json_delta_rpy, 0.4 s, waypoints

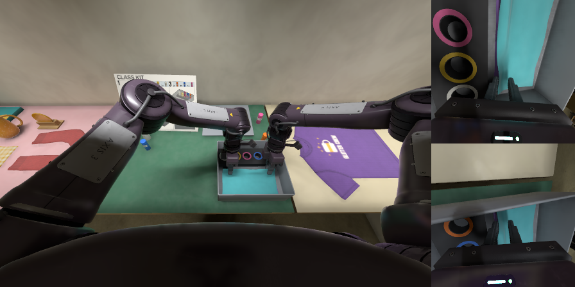R 412 -249 40, -34 0 -94, -94 0 34, 22. L 412 -69 39, -34 0 -94, -94 0 34, 22. Base. Head 0 55. Camera 129 -3 661, 57 0 -82, 0 -100 0

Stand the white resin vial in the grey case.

{"right": {"position": {"x": -0.4, "y": 1.7, "z": 46.7}, "rotation": {"roll": 0.1, "pitch": -2.3, "yaw": 0.0}}, "left": {"position": {"x": 0.6, "y": 5.5, "z": 49.0}}}
